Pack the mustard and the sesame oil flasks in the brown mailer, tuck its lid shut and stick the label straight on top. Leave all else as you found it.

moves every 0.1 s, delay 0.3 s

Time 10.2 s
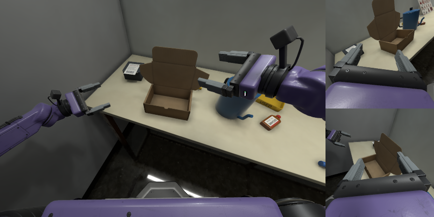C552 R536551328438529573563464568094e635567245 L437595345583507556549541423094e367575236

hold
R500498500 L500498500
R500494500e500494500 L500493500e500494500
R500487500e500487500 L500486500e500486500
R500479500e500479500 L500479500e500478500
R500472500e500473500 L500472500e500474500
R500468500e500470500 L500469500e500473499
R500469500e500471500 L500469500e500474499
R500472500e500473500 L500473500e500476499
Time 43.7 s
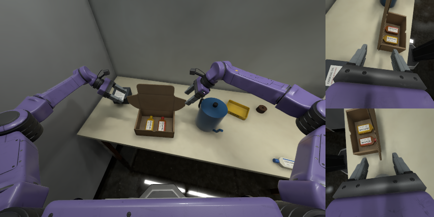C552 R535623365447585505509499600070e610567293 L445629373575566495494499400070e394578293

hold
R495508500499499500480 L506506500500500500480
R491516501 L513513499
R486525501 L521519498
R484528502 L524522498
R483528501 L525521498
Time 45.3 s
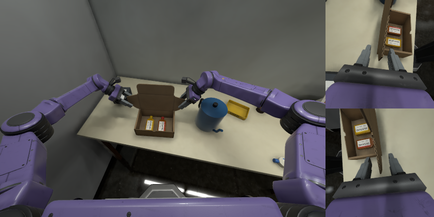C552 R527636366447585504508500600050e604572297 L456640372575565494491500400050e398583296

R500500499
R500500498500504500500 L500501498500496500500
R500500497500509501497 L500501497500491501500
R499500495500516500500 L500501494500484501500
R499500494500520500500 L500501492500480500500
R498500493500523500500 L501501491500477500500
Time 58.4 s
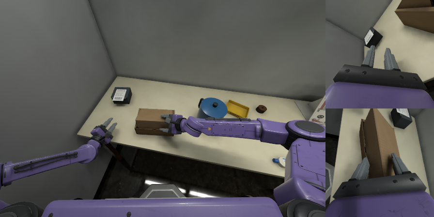C552 R500647340436563545507447584065e611587291 L428651347519528594542584467030e369582253

R499507495476500502500 L491501563502500524500
R499511496477500502500 L492501554502499521500
R499514496478500502500 L493500544502499517500
R499516497481500502500 L496500527
R499516497485500502500 L498500514
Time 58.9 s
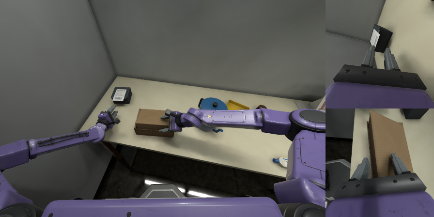C552 R500647337435571527508471595064e608577294 L424652370510528595516594471030e376585270

R500512498490500501500 L499500504500500502500
R500505499
R503492499
R507479499
R509469500
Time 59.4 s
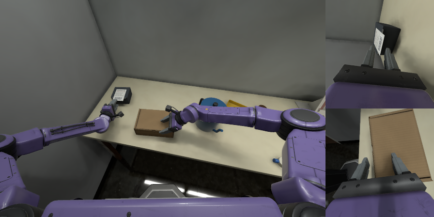C552 R499653336433574507508498600064e605581296 L422652384504527596499596473030e381585278

R510468499
R507476499
hold
hold
hold
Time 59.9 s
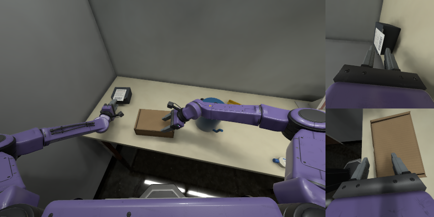C552 R502646336433574505509500600064e608577294 L422652384504527596499596473030e381585278

hold
L501502509
L501504518e509507510
L502506525
L502507525
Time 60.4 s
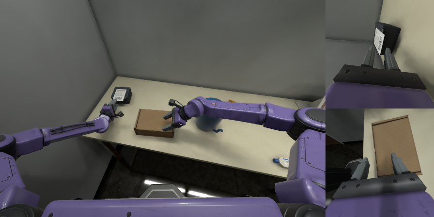C552 R503643336433574505508501600064e609576293 L422652384504527596499596473030e381585278

L501506523
L501505520
L500504514
hold
hold
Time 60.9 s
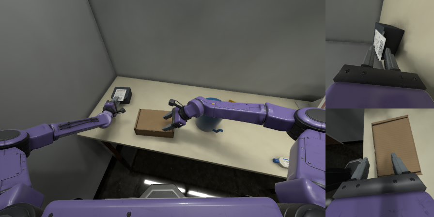C552 R503643336433574505508500600064e609576293 L423655393504527596499596473030e385588283

hold
hold
R500500500500500500460 L500499500500500500470
R500500500500500500460
R500500500500500500460
R500500500500500500476
